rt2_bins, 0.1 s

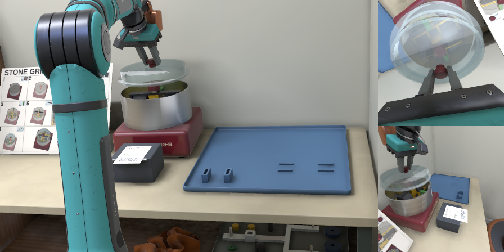R 810 -208 1041, 37 -26 -89, 58 81 0, 31. Camera -726 -94 1369, 93 -12 -34, -17 -98 -11

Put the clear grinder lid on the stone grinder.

0 128 128 128 128 128 128 254
